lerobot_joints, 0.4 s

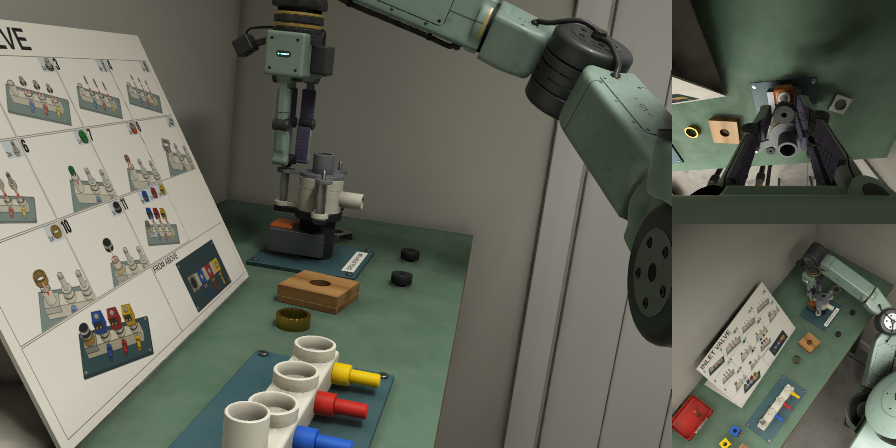R joints 78 112 -78 75 -71 106 8, 672 -335 142, 0 0 -100, -9 -100 0, 32. Torso joints 561. Base. Camera 410 593 261, 19 -96 -21, -97 -22 10
{"j1.pos": 78.0, "j2.pos": 112.4, "j3.pos": -78.0, "j4.pos": 75.0, "j5.pos": -70.7, "j6.pos": 106.5, "j7.pos": 7.6, "grip.pos": 27, "t1.pos": 561.5, "forward.pos": 0.0, "left.pos": 0.0, "turn_left.pos": 0.0}

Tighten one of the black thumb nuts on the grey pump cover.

{"j1.pos": 77.1, "j2.pos": 109.1, "j3.pos": -73.8, "j4.pos": 75.0, "j5.pos": -74.6, "j6.pos": 109.7, "j7.pos": -43.1, "grip.pos": 27, "t1.pos": 561.5, "forward.pos": 0.0, "left.pos": -0.1, "turn_left.pos": 0.0}
